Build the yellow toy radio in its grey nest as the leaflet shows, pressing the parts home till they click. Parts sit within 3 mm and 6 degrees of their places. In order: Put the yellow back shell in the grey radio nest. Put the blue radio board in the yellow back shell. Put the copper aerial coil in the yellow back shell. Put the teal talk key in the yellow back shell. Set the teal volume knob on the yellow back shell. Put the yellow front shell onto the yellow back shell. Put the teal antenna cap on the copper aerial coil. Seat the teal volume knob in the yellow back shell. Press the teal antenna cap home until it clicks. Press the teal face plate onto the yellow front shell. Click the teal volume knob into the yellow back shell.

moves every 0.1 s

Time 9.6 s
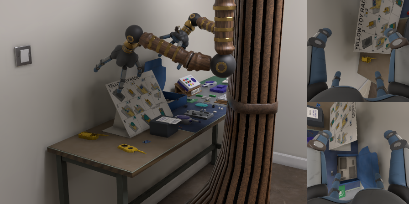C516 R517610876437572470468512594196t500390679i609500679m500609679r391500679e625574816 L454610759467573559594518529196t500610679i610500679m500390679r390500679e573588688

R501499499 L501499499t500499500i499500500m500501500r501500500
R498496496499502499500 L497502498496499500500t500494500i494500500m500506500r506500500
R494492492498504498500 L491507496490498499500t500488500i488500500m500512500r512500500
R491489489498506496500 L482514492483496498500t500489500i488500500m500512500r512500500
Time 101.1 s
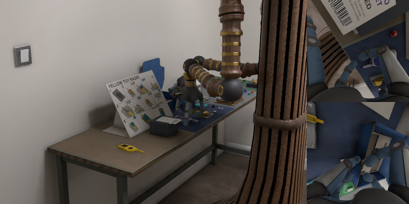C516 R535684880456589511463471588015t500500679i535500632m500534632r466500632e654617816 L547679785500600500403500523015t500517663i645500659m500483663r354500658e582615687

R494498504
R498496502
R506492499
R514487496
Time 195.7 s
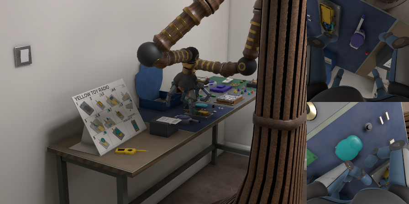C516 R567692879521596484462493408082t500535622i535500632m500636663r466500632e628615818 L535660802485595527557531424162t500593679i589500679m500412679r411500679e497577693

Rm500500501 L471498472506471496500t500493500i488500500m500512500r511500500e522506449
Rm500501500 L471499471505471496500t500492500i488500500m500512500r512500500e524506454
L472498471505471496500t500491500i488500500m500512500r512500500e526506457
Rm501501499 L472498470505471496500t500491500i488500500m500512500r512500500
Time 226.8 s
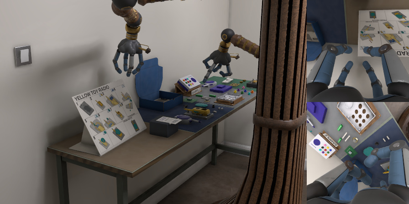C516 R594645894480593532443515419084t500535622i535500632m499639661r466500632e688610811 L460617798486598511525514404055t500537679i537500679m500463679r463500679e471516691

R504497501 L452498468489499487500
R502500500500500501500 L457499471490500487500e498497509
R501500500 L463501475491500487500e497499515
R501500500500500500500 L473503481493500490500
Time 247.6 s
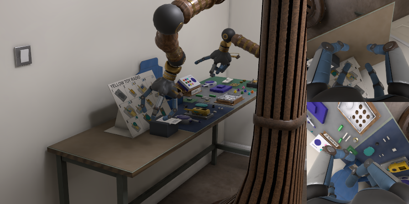C516 R595645894480593532443515419030t500475663i474500613m500525663r355500658e688610811 L500650718465594502485497401080t500550679i550500679m500450679r450500679e513533626

Rr518500513
Rr519500512
Rr520500510
Rr520500509
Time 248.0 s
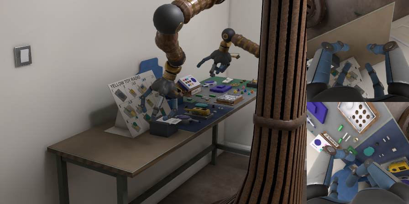C516 R595645894479593532443515419030t500476663i474500613m500525663r378500673e688610811 L500650718465594502485497401080t500550679i550500679m500450679r450500679e513533626

Rr521500508
Rr521500507
Rr521500505
Rr521500504
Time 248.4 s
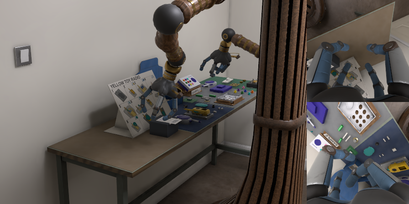C516 R595645894479593532443515419030t500475663i474500613m500525663r405500683e688610811 L500650718465594502485497401080t500550679i550500679m500450679r450500679e513533626

Rr522500503
Rr522500502
Rr522500500
Rr521500499
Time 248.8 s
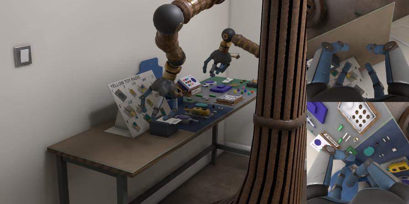C516 R595645894479593532443515419029t500476663i474500613m500525663r432500686e688610811 L500650718465594502485497401080t500550679i550500679m500450679r450500679e513533626

R502500501r521500498
Rr521500496
R502500501r520500495
Rr520500494
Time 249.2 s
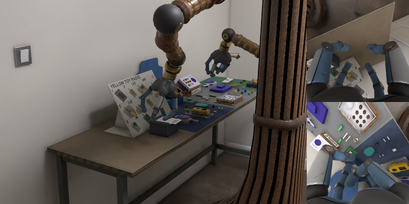C516 R595645894479593532443515419030t500476663i474500613m500525663r458500682e688610811 L500650718465594502485497401080t500550679i550500679m500450679r450500679e513533626

Rr519500493
Rr519500492
Rr518500491 B500497500
Rr517500490 B500489500
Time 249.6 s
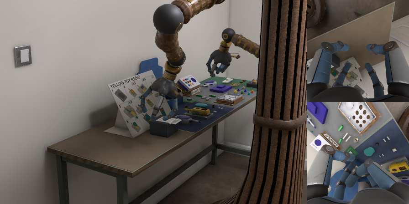C516 R595645895480593532443515419030t500475663i474500613m500525663r481500672e688610811 L500650718465594502485497401080t500550679i550500679m500450679r450500679e513533627

Rr517500489 B500477500
Rr516500488 B500465499
Rr515500487 B500454499
Rr514500486 B500446499
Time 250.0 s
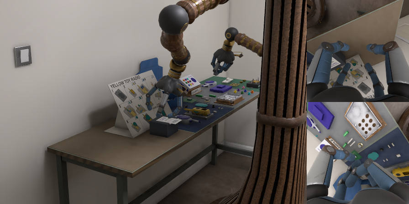C516 R603645906480593532443515420030t500476663i474500613m500525663r502500658e696610822 L508650730465594502485497401080t500550679i550500679m500450679r450500679e521534639

Rr513500486 B500440499
Rr512500485 B499437498
Rr511500485 B499437499
Rr510500484 B500439499
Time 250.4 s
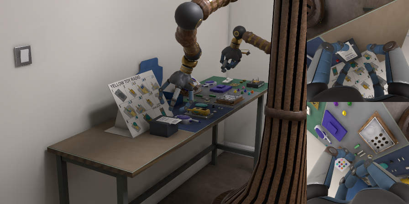C516 R619645930480593532442515420030t500475663i474500611m500525663r515500643e712610845 L524650753465594502484497401080t500550679i550500679m500450679r450500679e536534662

Rr510500484 B500442499
R500500500r509500484 B500447498
Rr509500484 B500455499
Rr509500484 B500466499
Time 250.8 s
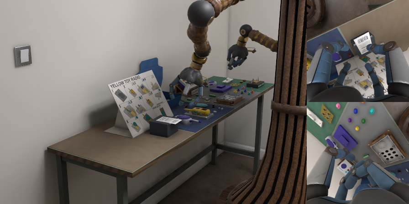C516 R633646950480593531442514420030t500475663i474500610m500525663r516500640e725610864 L537650773465594502484496401080t500550679i550500679m500450679r450500679e548534682

Rr509500484 B500477500
B500489500
Rr509500484
hold
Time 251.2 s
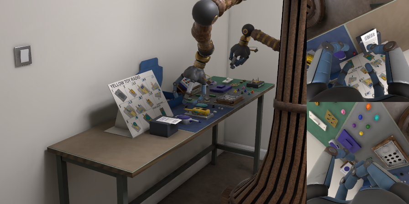C516 R637645955480593532442515420030t500475663i474500610m500525663r516500640e728610869 L540650779465594502484496401080t500550679i550500679m500450679r450500679e552533687

hold
hold
hold
hold
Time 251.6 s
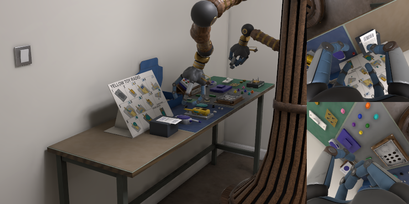C516 R636645954480593532442515420030t500476663i474500610m500525663r516500640e728610869 L540650778465594502484497401080t500550679i550500679m500450679r450500679e552534687

hold
hold
hold
R501499500498507502500
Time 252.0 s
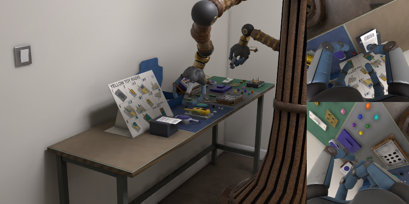C516 R636645954480593532442515420030t500476663i474500610m500525663r516500640e728610869 L540650778465594502484497401080t500550679i550500679m500450679r450500679e552534687

R501500501497514505500
R500500501495521507500
R499500501494526509500
R497499502494529509500
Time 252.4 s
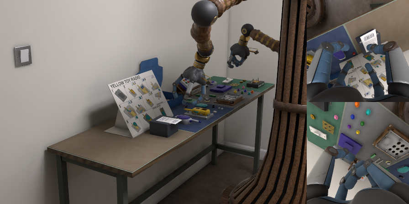C516 R636645954480593532420503440030t500475663i474500610m500525663r516500640e724611866 L540650778465594502484497401080t500550679i550500679m500450679r450500679e552533687

R496500503493529509500
R493500507493529510500
R488501511494528510500
R478501519495524509500
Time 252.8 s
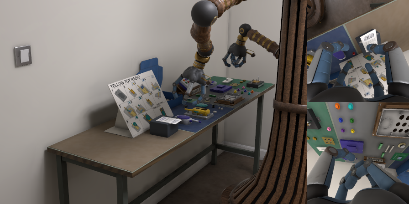C516 R632645957480593531403486481030t500475663i474500610m500525663r516500640e715614865 L540650778465594502484497401080t500550679i550500679m500450679r450500679e552534687

R468502527497518508500
R460503534
R457503537501499501500
R456502539503492498500
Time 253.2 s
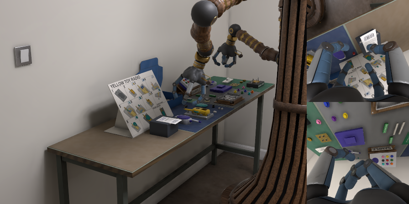C516 R615647971478592532402478496030t500475663i474500610m500525663r516500640e693617874 L540650778465594502484497401080t500550679i550500679m500450679r450500679e552534687

R457502540504488497500
R457501540505486496500
R460501542506484495500
R466503542507481495500
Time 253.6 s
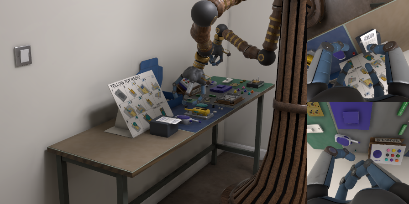C516 R596648989478592532404485476030t500476663i474500610m500525663r516500640e669615885 L540650778465594502484497401080t500550679i550500679m500450679r450500679e552533687

R474505541509478495500
R484510534510474493500
R492515525509472490500
R495519519508471488500
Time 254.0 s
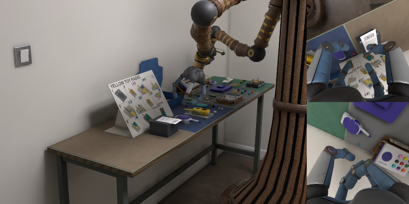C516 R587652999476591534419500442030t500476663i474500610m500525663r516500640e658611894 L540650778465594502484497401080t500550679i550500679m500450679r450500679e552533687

R496522517507471489500
R495527516502471494500
R494532515496472499500
R492536514493476503500
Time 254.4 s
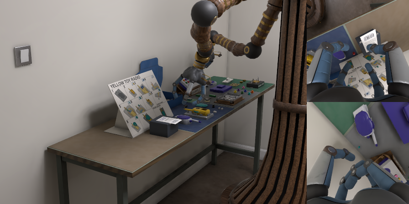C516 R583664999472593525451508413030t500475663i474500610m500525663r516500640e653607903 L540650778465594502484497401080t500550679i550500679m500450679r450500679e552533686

R491538511493482505500
R492532506496491503500
R495522503499497501500e491492509
R498510500
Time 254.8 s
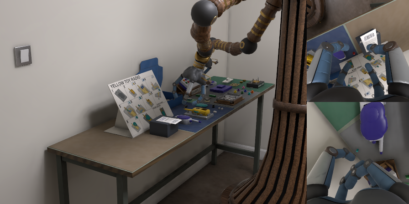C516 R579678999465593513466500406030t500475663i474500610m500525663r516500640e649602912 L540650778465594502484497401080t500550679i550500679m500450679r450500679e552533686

R500503498
hold
hold
R498506501r504500494
